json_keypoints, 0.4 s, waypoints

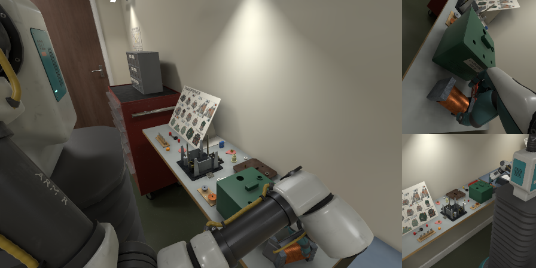R 498 -229 882, 32 -6 -95, 20 98 0, 41, tips 15 9 124, 15 85 126, 6 43 74, -10 40 66, -21 39 60. Base. Camera 168 -419 1333, 35 82 -44, 91 -41 -3
{"arm": {"points": [459.9, -221.0, 995.8, 492.1, -258.3, 882.3, 504.1, -198.9, 882.4], "thumb": [14.9, 8.6, 124.4], "index": [15.0, 85.3, 125.5], "middle": [6.4, 43.1, 74.4], "ring": [-9.6, 40.1, 66.0], "little": [-21.2, 39.0, 59.6]}, "base": [0.0, 0.0, 0.000]}

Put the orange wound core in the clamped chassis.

{"arm": {"points": [460.1, -221.3, 983.3, 492.2, -259.2, 869.8, 504.5, -198.8, 869.8], "thumb": [15.4, 7.3, 124.7], "index": [15.5, 86.2, 125.9], "middle": [6.4, 43.2, 74.6], "ring": [-9.6, 40.1, 66.1], "little": [-20.8, 39.7, 59.3]}}
